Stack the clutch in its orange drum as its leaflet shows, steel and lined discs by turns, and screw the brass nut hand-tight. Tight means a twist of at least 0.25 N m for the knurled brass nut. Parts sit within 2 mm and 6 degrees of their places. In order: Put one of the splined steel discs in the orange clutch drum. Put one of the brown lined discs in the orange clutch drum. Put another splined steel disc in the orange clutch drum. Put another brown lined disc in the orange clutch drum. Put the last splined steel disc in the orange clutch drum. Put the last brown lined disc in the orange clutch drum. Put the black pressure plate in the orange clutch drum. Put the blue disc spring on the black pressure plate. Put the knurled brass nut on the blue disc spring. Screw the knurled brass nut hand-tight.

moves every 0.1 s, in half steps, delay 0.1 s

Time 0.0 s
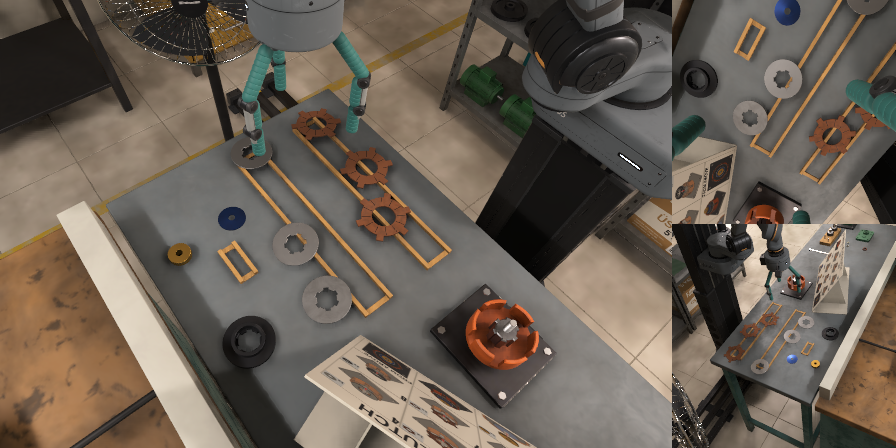C559 R489612354498600495464504593128e549530368

hold
B500496500
B500484500
B500469500
B500456500
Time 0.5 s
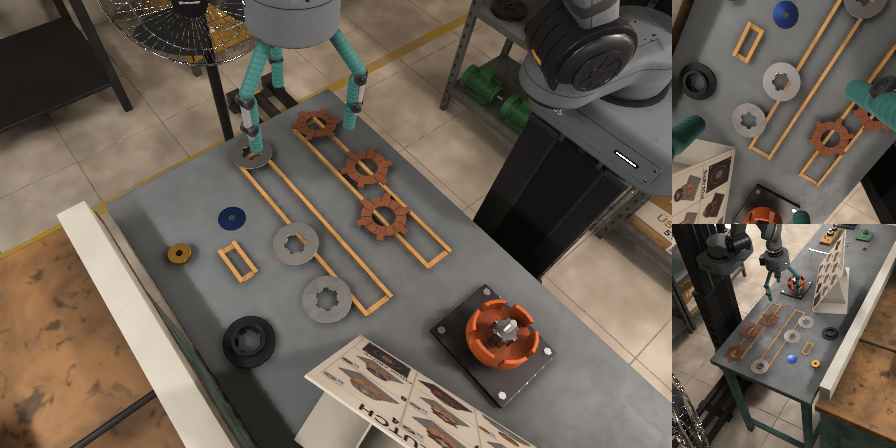C559 R488612357498600495464503593128e548530370

B500448500
B500443500
B500444500
B500449500
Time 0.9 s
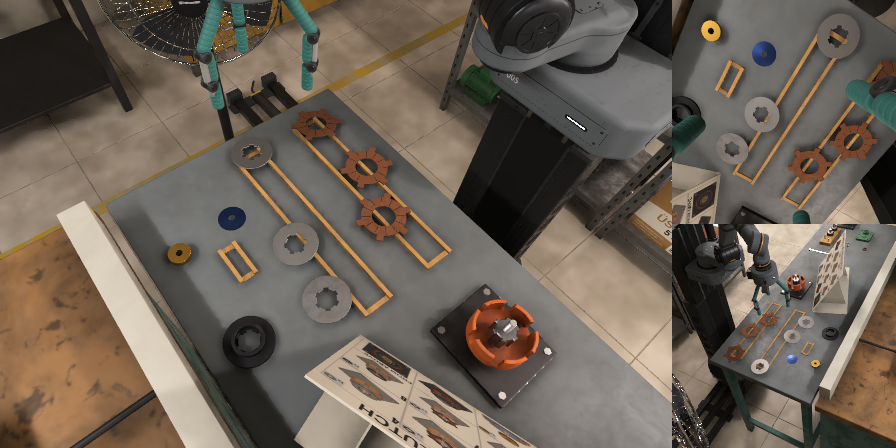C559 R472612376498600495464504593128e534530387

B500459500
B500472501
B500486501
hold
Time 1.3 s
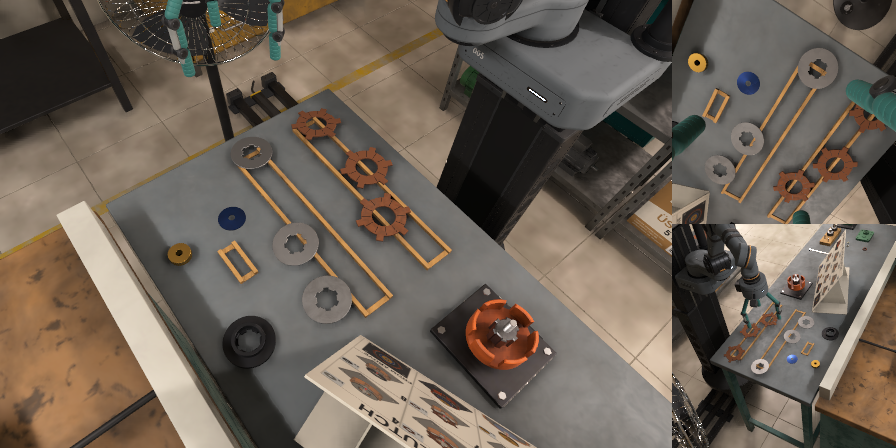C559 R462613390498600494464505593128e523530402

hold
hold
hold
hold
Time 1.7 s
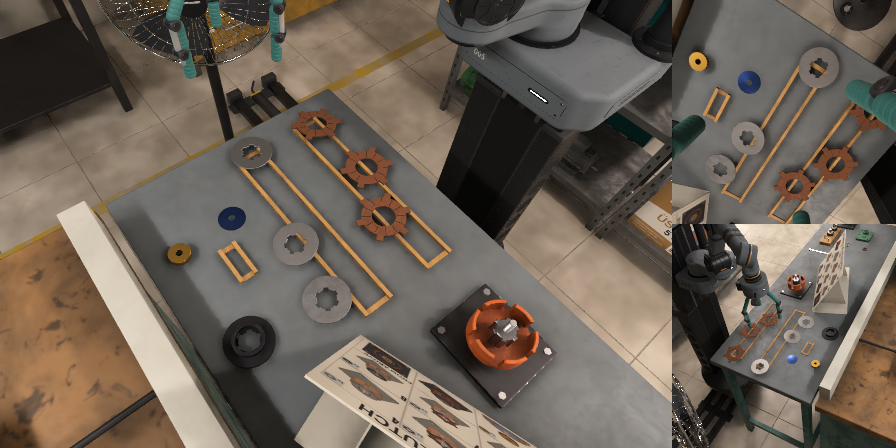C559 R463612388498600495464504593128e522530402

hold
hold
hold
R500504500
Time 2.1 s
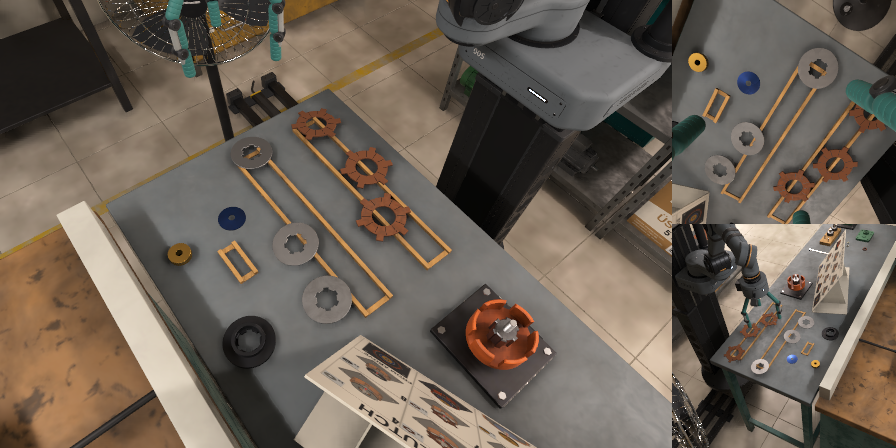C559 R463612389498600495464504593128e522530402

R500514500e500514500
R500528500e500530500
R500540500e500540500
R500548500e500542500
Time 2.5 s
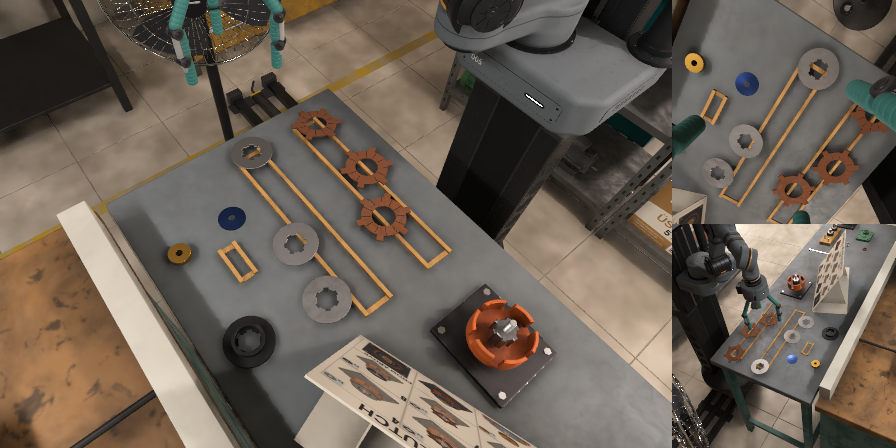C559 R463618389498600495464504593128e522536402

R500552500e498542500
R500546500e500540500
R500540500e500540500
R500538500e500540500
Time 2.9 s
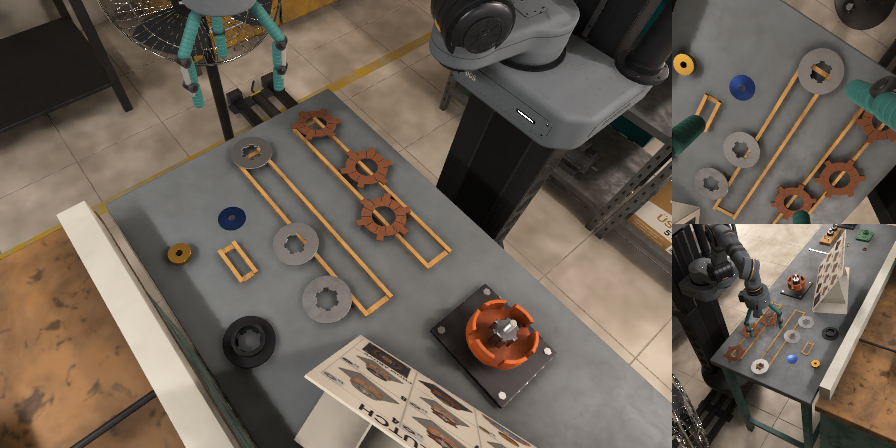C559 R463628389498600495464504593128e522542402

R500540500e500540500
R500540500e500540500
R500538500e500540500
R500536500e500540500
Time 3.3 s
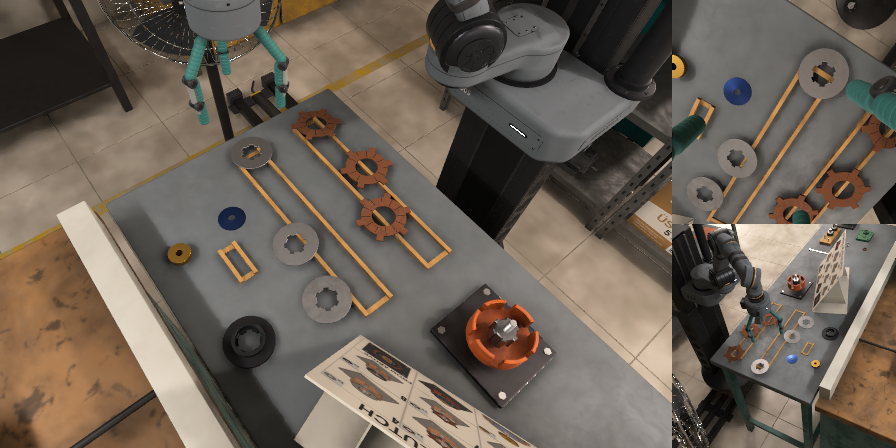C559 R463637389498600495464504593128e522551402

R500540500e500540500
R500542500e500540500
R500538500e500540500
R500532500e502540500
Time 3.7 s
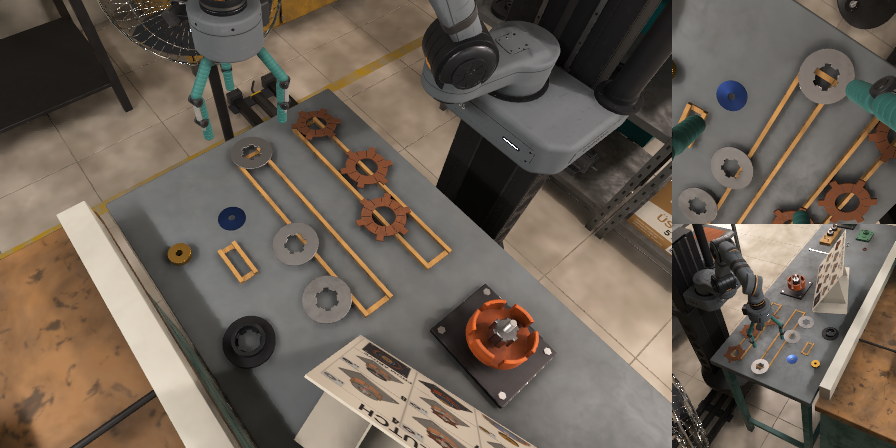C559 R463645389498600495464504593128e522560402

R500522500e502534500
R500510500e500518500
hold
hold
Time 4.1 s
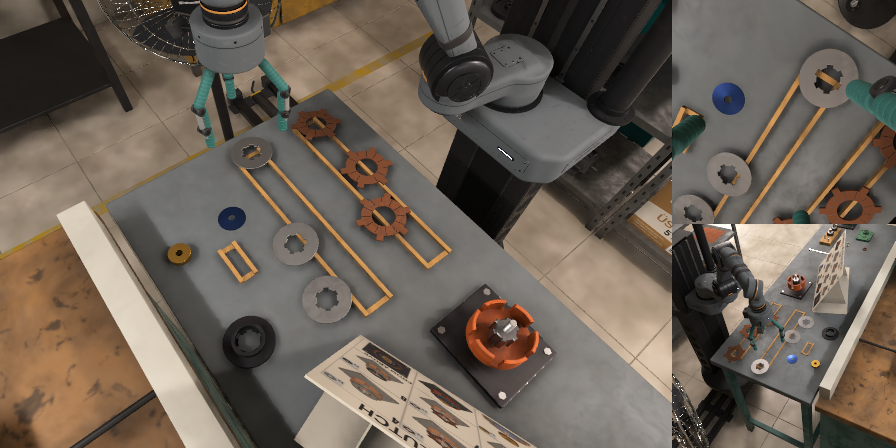C559 R462649389498600495464504593128e522567402

hold
hold
R499492504502494500500
R501482510504486499472
R500482514504476499500
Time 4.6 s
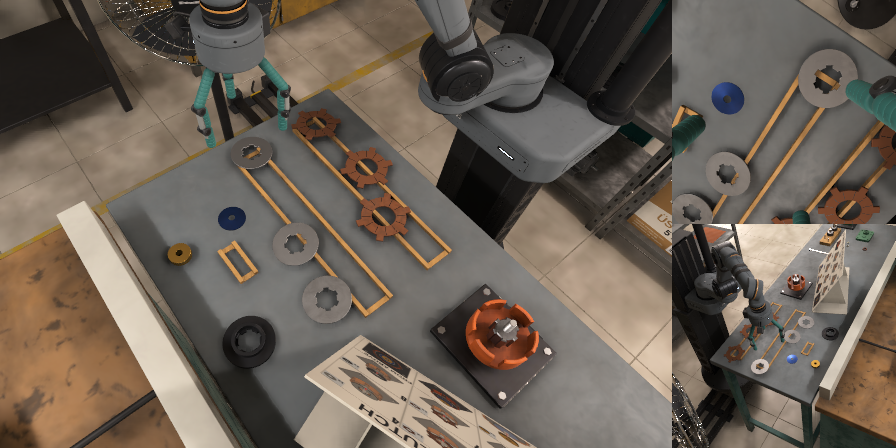C559 R462648389498600495462503593128e522567402

R497490518506468499500
R497496520506464499500
R497498518504464499500
R497500518502464498500
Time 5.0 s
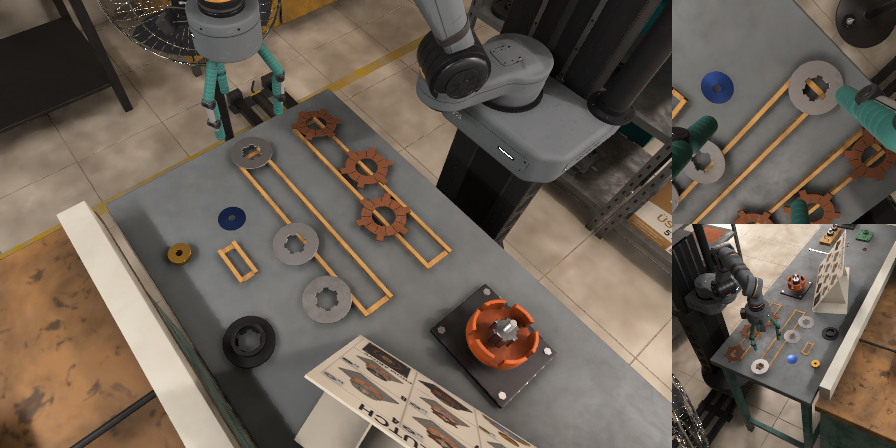C559 R462646393499600499442500582108e521567404

R497502518500464500500
R497504518500464500500
R497506518500464500500
R497512518500464500500
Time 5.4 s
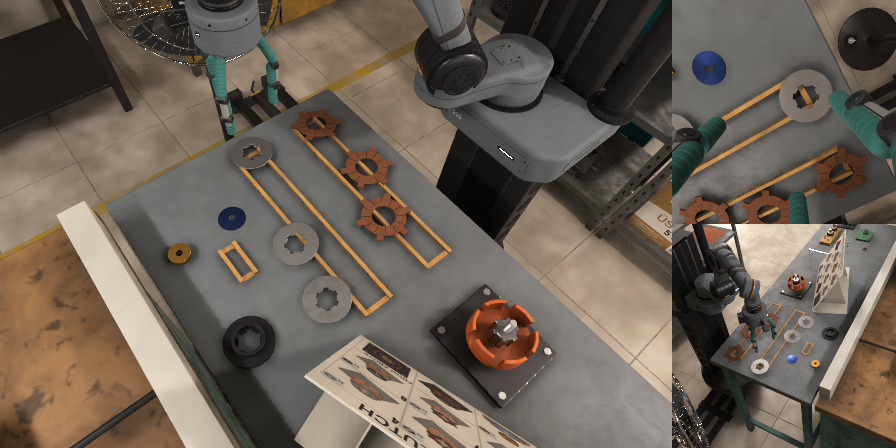C559 R462646397500600500422500562100e520567406

R497516518500464500500
R497522518500464500500
R497532518500464500500
R497548518500464500500
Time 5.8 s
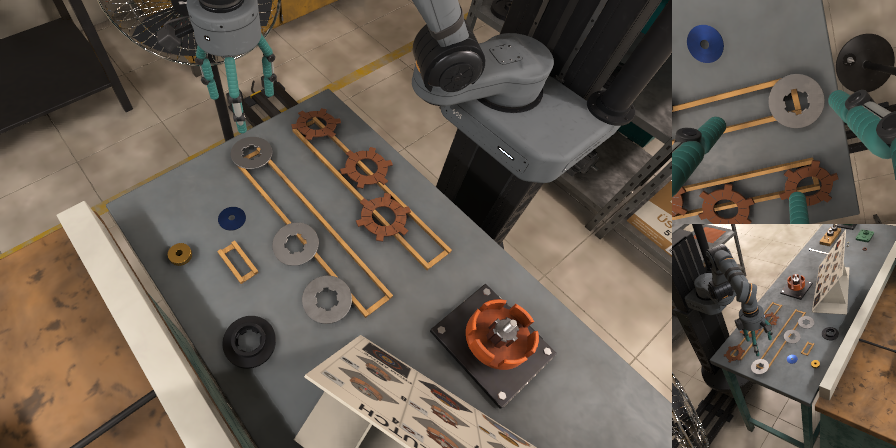C559 R461649401500600500407500538100e519567409

R497562518500466502500
R496582516498472502500
R496594512500480502500
R499582508500488500500
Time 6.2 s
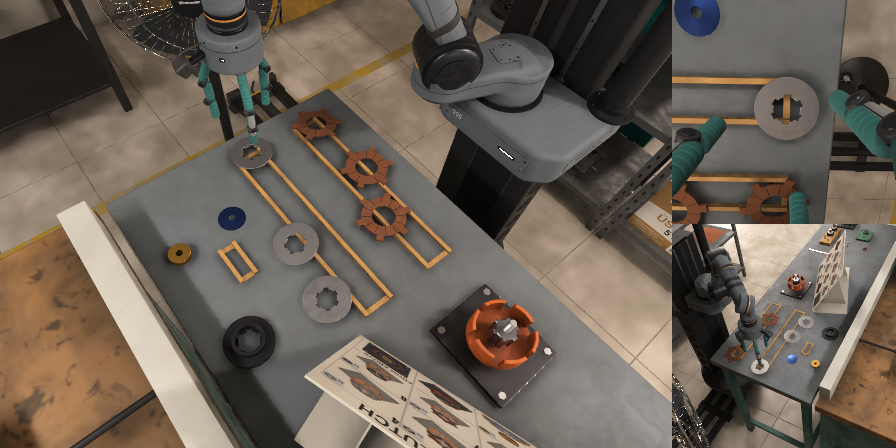C559 R460663405500600499401500513100e516569411

R500556502
R500528500500500502500
hold
hold
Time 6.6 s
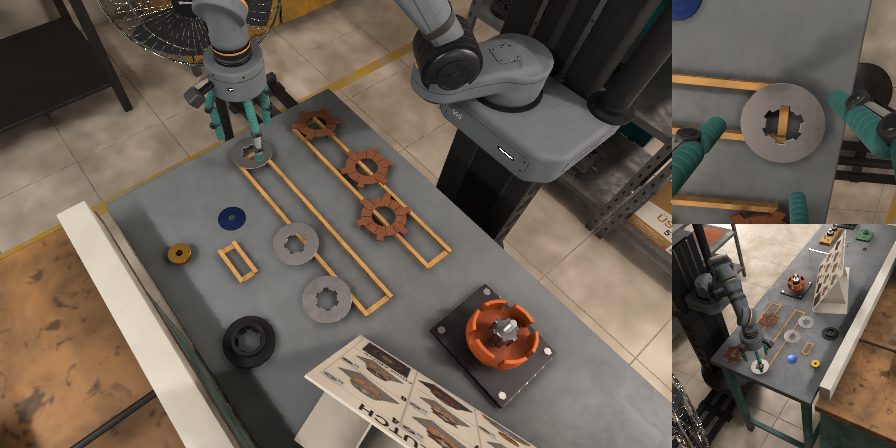C559 R460677405500600499400500507100e511572411

R500500500
R500504500
R500524500502502500500
R500544498504504499500
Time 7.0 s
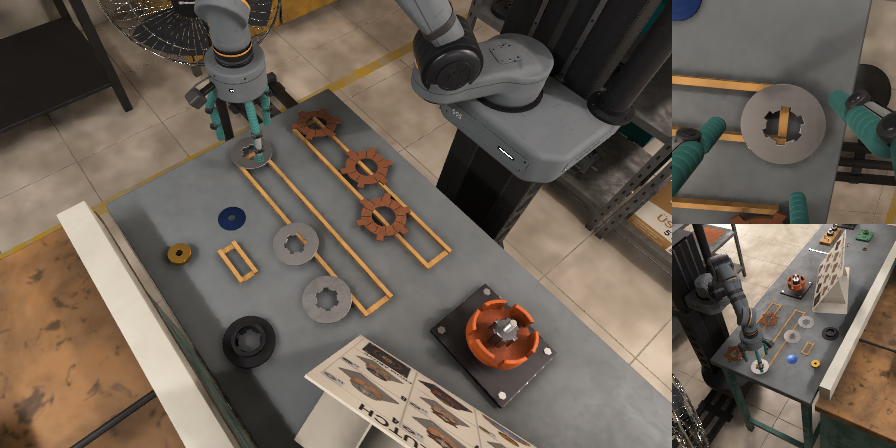C559 R460677405500600499400500507100e511572411

R498542498
R498528500
R502514500
R502506500500500502500
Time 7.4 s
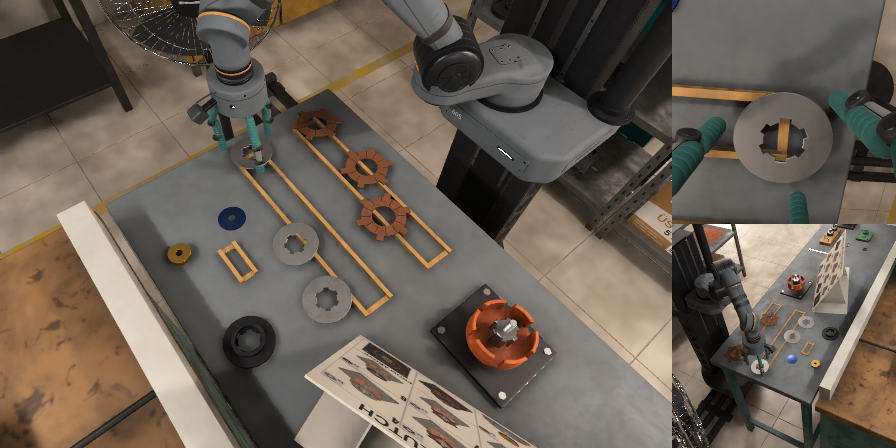C559 R460685405500600501400500509100e507575409

hold
hold
hold
R500500500500500500478
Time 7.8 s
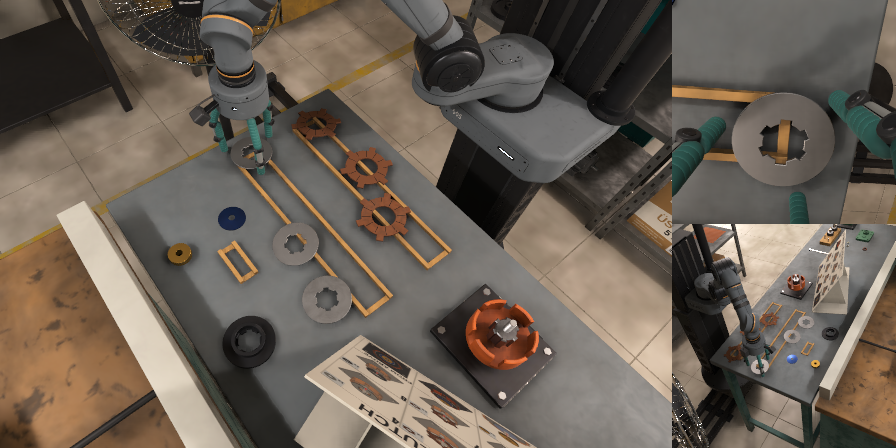C559 R460686405500600501400500509100e507575409

hold
hold
hold
hold
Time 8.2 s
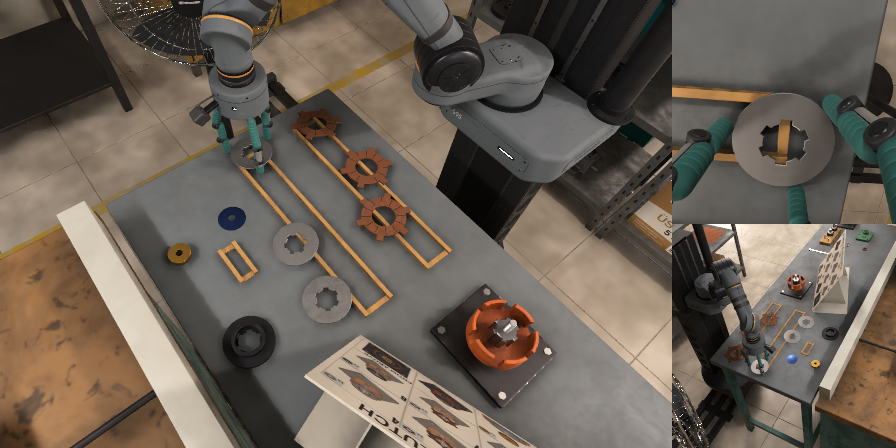C559 R460686405500600501400500509088e507575409

hold
hold
hold
R500496500
R500490500
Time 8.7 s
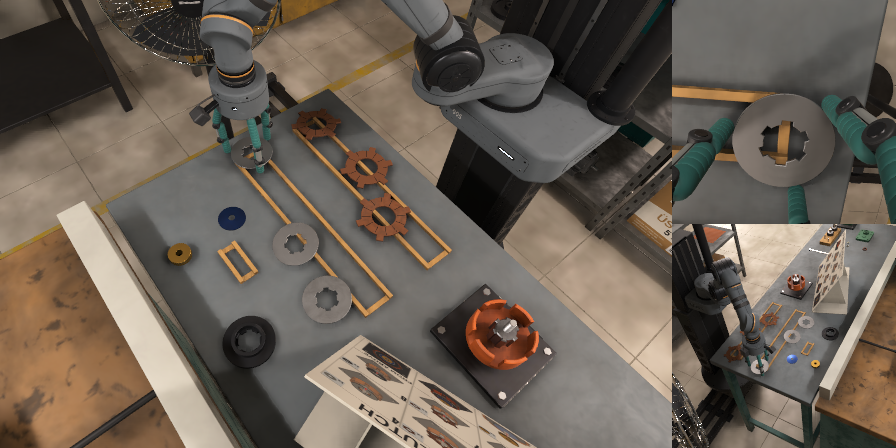C559 R460686405500600501400500509087e507575409

R500480500
R500472500
R500474500
hold
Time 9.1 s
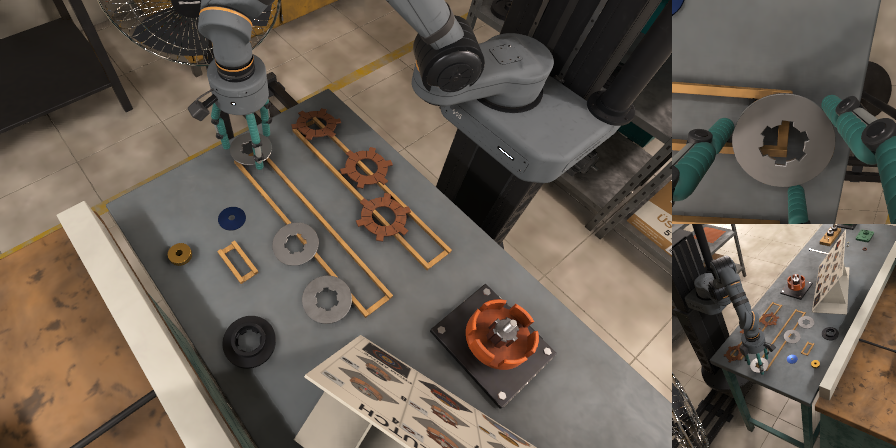C559 R460682405499600501400499509087e509574409

R500498500
hold
hold
R502476498
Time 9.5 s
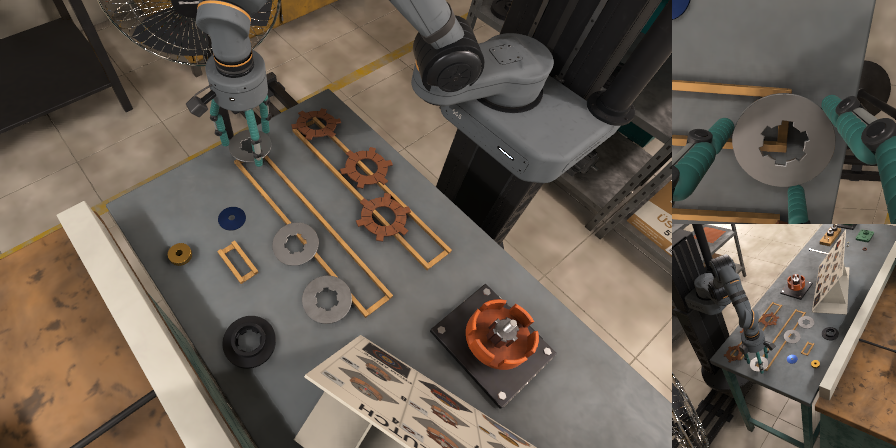C559 R460681405500600501400500509087e510573409

R505450493
R513428482499498506500
R521416467496496512500
R532420448495494522500e594456495
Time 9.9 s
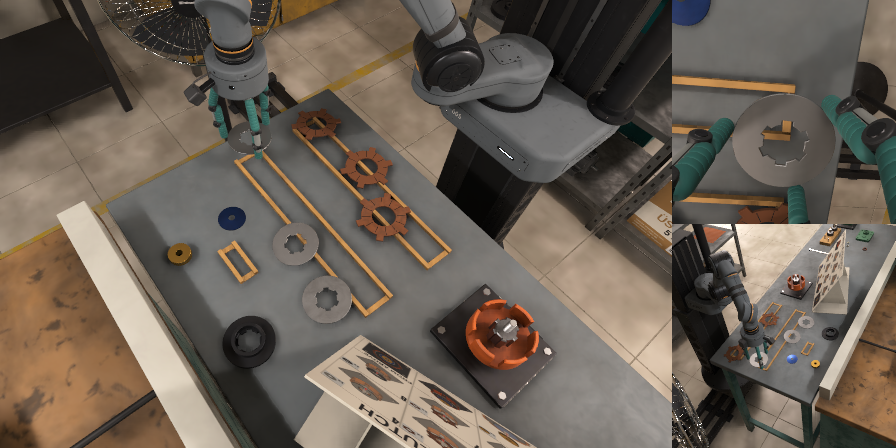C559 R461671403497600501400497508087e516569409

R539434435492492529500e610460493
R545450427488490531500
R549462422486490528500
R552472418484488526500
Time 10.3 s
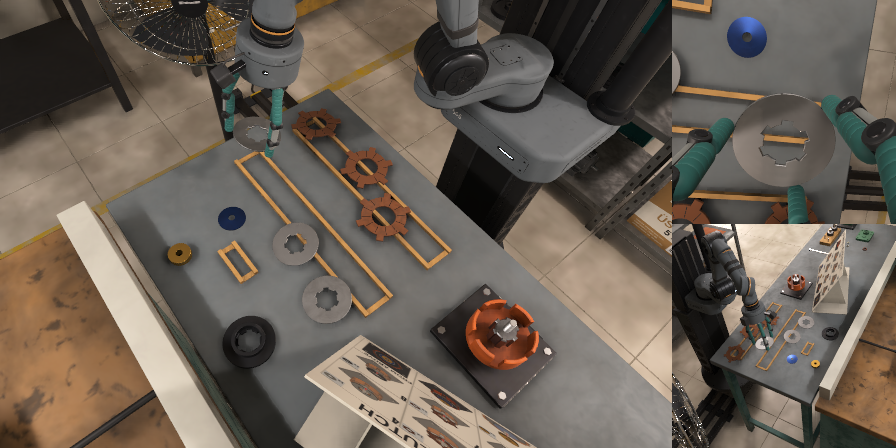C559 R469656390477597494403477503087e540560407

R556480415483486522500
R561486414484486516500
R565492414485486508500
R566496416488486502500
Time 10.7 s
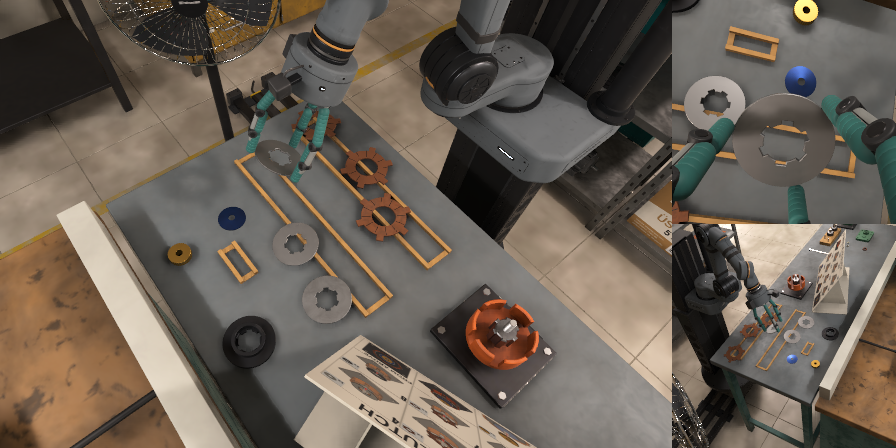C559 R482651371461590479409460498087e560559407

R568498419490484497500
R572498419493484493500
R576500422493484493500e516502498
R579502424493484493500e514502500
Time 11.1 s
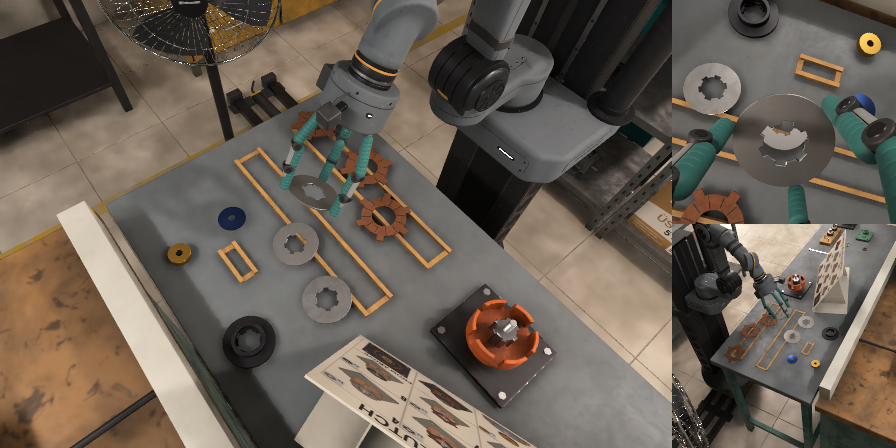C559 R499650351465588468409460490087e569560406

R581502429493484493500
R582502431493484491500
R584502433493484491500
R586502435495486491500
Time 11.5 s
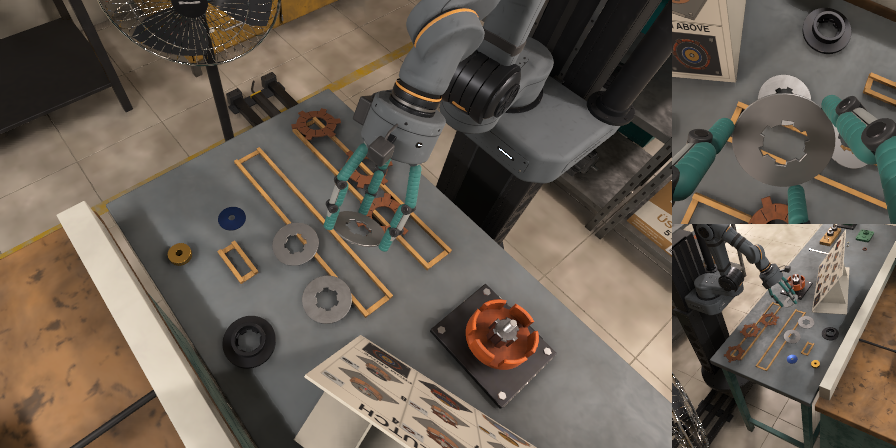C559 R515651337473588461409464482087e572560404

R589504440497486492500
R591506442503484490500
R591506444508484487500
R592508446516486486500
